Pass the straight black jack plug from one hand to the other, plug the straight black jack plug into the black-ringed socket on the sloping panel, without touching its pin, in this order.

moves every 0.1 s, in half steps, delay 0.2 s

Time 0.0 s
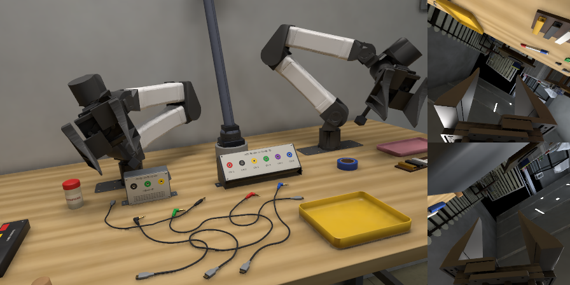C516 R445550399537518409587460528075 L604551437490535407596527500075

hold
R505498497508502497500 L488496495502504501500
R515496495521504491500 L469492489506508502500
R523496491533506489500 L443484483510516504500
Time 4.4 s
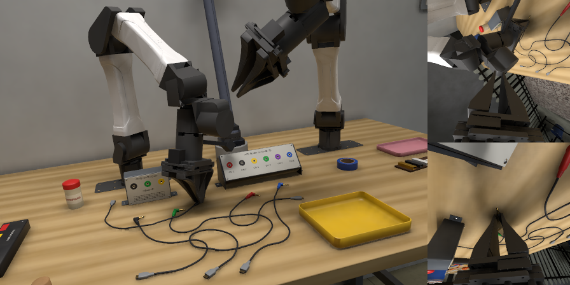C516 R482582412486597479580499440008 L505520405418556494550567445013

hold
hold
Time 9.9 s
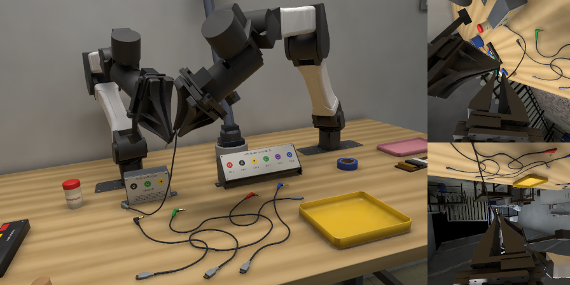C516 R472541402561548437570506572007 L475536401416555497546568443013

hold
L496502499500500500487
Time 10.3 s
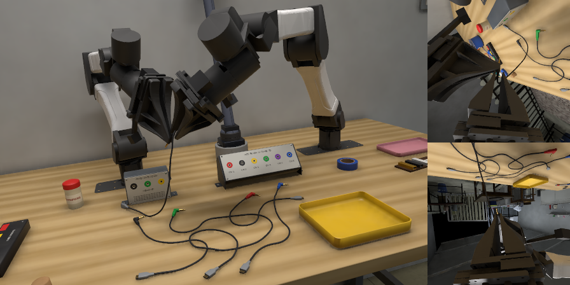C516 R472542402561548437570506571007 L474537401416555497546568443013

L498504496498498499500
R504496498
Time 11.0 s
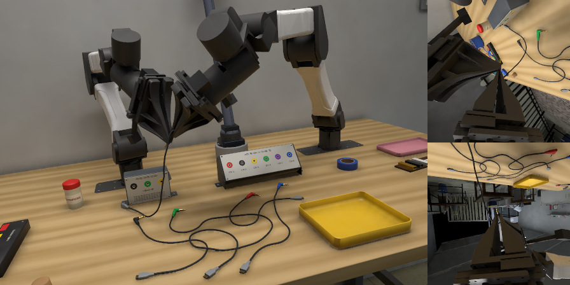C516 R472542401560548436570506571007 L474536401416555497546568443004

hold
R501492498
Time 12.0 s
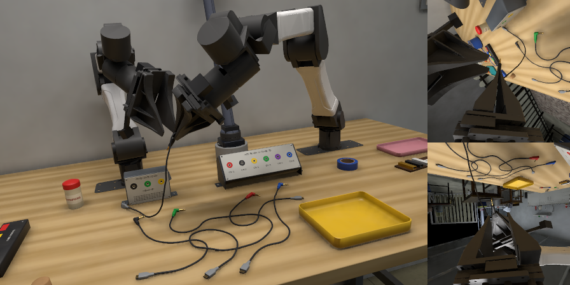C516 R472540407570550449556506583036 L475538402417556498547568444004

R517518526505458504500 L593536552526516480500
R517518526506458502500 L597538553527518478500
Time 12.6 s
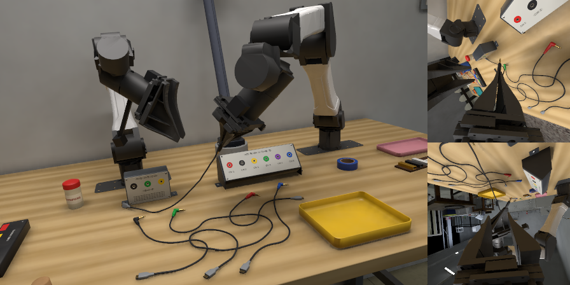C516 R476544414581555482520502598036 L499548415432569524554569452004

R517516523506460502500 L543526542510508488500
R519514524505460504500 L518520534504504493500
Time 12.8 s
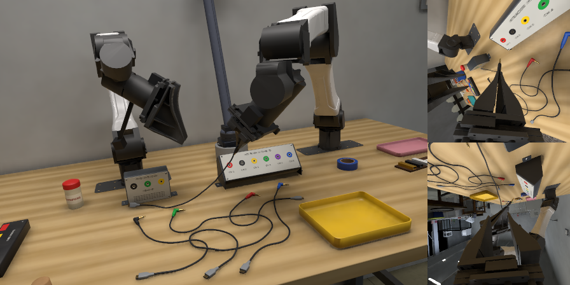C516 R478546416582557493507501600036 L507552420438571533556570455004

R520514526505460504500 L504516522
R520514526507458504500 L501514514500500500500
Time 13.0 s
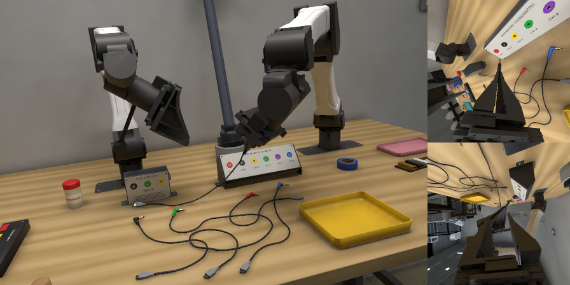C516 R479548418581558505495499600036 L510554424441572537557569456004

R519516524507460504500 L499512510
R516514522506464502500 L498508509500500503500
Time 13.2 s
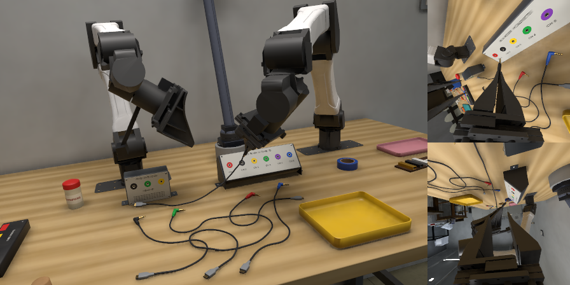C516 R481549420579559516482498598036 L511556426442572537557569456004

R511508515503476500500
R506502508
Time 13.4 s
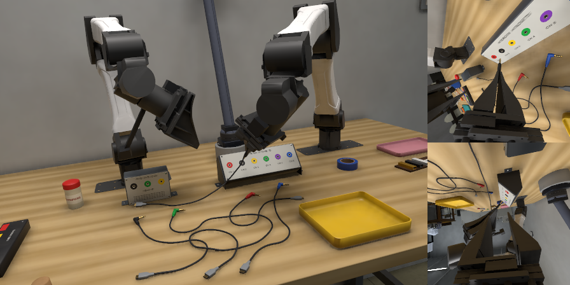C516 R483551422575560527470495595036 L511557426442572537557569455004

R503500503500496500500
hold
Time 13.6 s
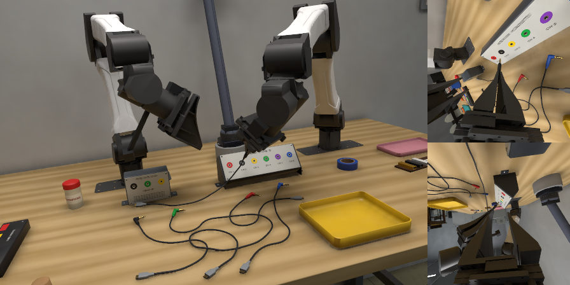C516 R483552424573560533463494593036 L511558427441572537557569456004

hold
hold
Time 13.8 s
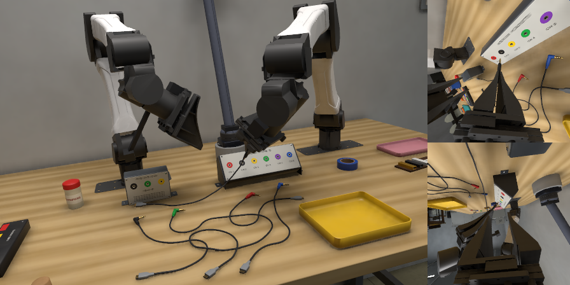C516 R484552424573560533463494593036 L511558427441572537557569456004

hold
hold
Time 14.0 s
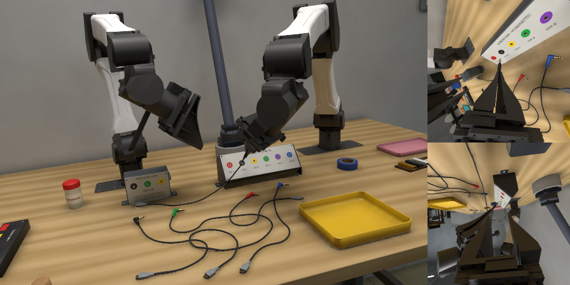C516 R484552424573560533463494593036 L511558427441572537557569456004

hold
hold
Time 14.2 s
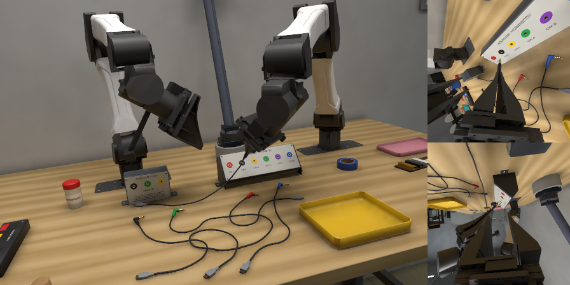C516 R484552424573560533463494593036 L511558427441572537557569456004

hold
hold
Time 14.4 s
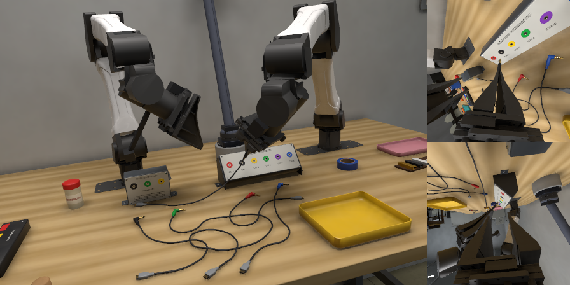C516 R484552424573560533463494593036 L511558427441572537557569456004

hold
hold
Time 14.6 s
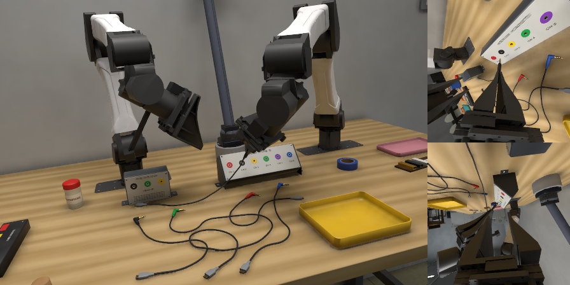C516 R484552424573560533463494593036 L511558427441572537557569456004

hold
hold
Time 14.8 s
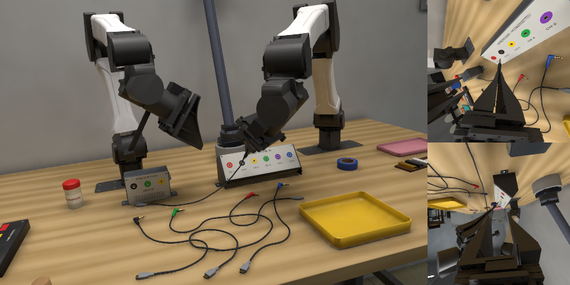C516 R484552424573560533463494593036 L511558427441572537557569456004

L497500503
L496502505
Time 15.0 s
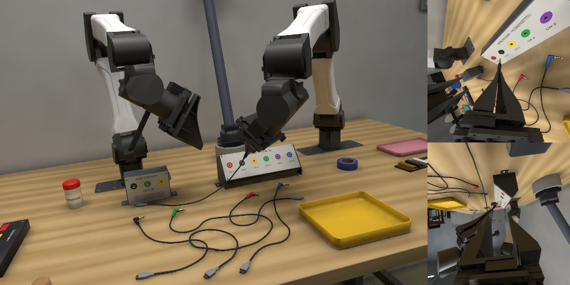C516 R484552424573560533463494593036 L511558427441572537557569456004

L495504506
L495504506
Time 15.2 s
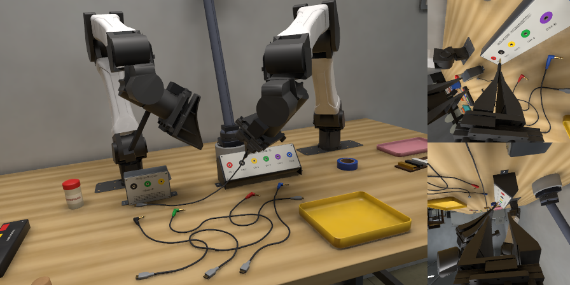C516 R484552424573560533463494593036 L511558427441572537557569456004

L496504507502500501500
L496504507
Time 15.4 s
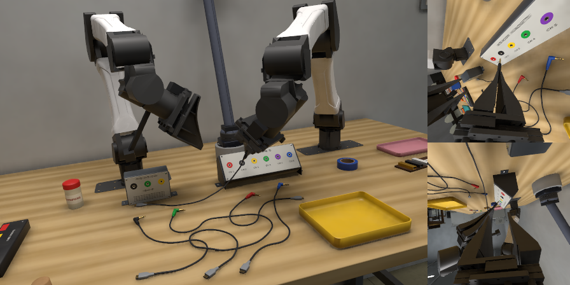C516 R484552424573560533463494593036 L510559428441572537557569455004

L496504507
hold
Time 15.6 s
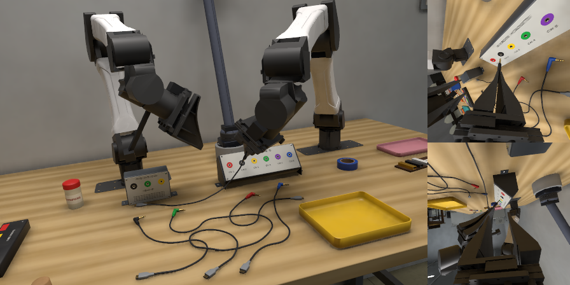C516 R484552424573560533463494593036 L510559428441572538557569456004

L496500505
hold
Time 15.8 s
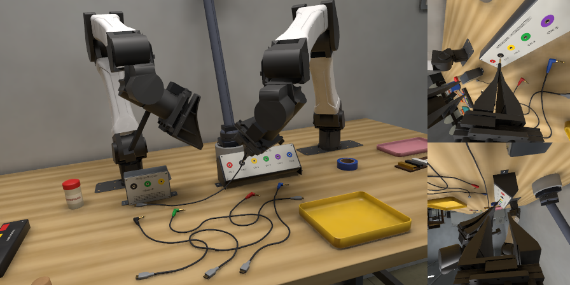C516 R484552424573560533463494593036 L510560429442572538557569456004

hold
hold
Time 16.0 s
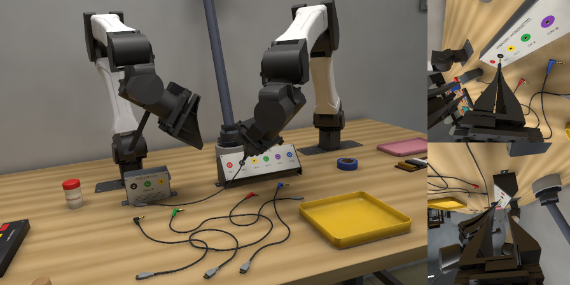C516 R484552424573560533463494593036 L510560429442572538557569456004

L497500503500500503500
L498500506
L496502507
L496504507
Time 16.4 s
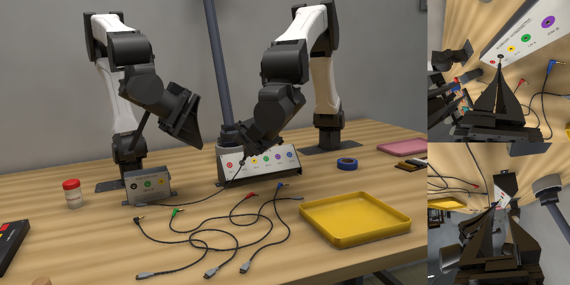C516 R484552424573560533463494593036 L510560429441572538556570456004

L496504507
L496502507
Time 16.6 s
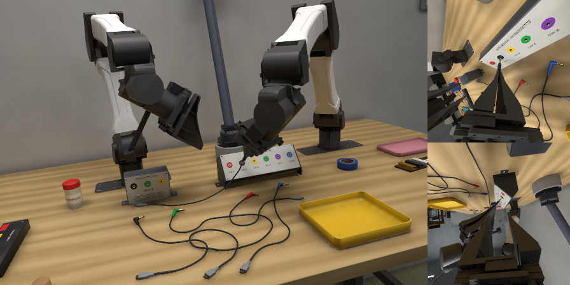C516 R484552424573560533463494593036 L510561430441571538556570455004

L496502510
L499502510
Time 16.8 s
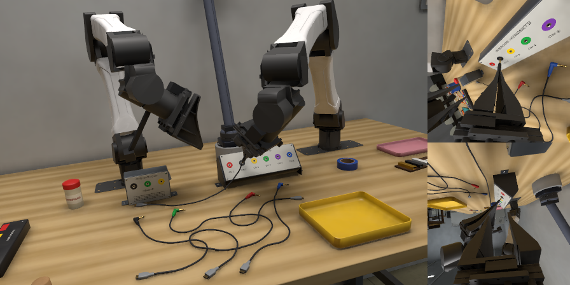C516 R484552424573560533463494593036 L509561430441571538556570455004

hold
L499500507
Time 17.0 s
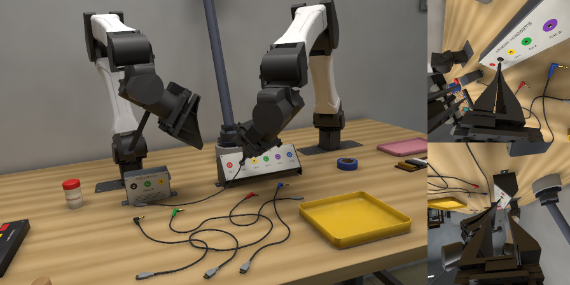C516 R484552424573560533463494593036 L509562431441571537556570455004

hold
L499500507503500500500
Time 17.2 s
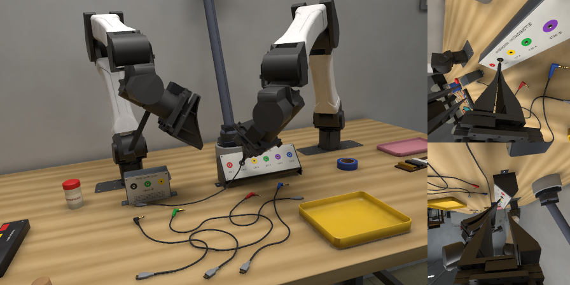C516 R484552424573560533463494593036 L509562431440571537556570455004

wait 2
L499504513507500498500
L500508521510502498500
L504512530512502495500
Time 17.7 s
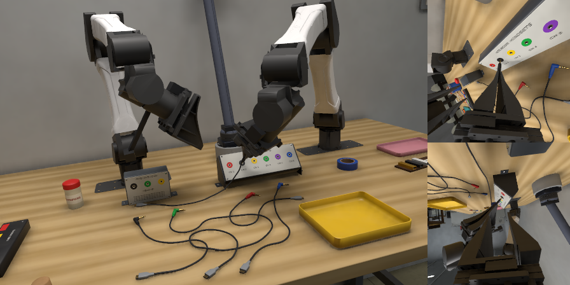C516 R484552424573560533463494593036 L509562431440571537555570455004

L505514534515502492500
L507516541518504489500
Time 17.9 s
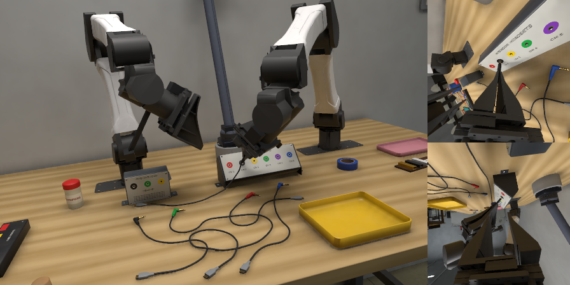C516 R484552424573560533463494593036 L509563432440571538555570455004

L507516543519506487500
L510514543519504487500
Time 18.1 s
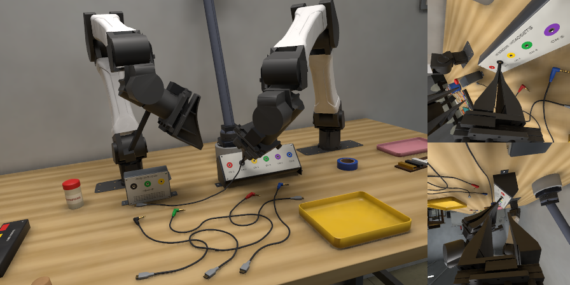C516 R484552424573560533463494593036 L509564433441570539556571456004

L512514547520504486500
L512514547520504486500
L512512545
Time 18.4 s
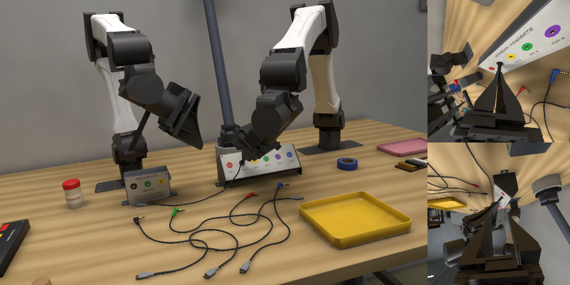C516 R484552424573560533463494593036 L509564434441570540556571457004

L509506532514504491500
L504500517507502495500
L500494500500500500500
L498490490495498503500
L496490489
hold
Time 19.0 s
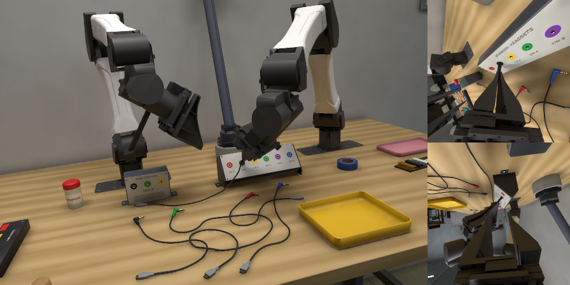C516 R484552424573560533463494593036 L509564433440570539555571456004

hold
hold
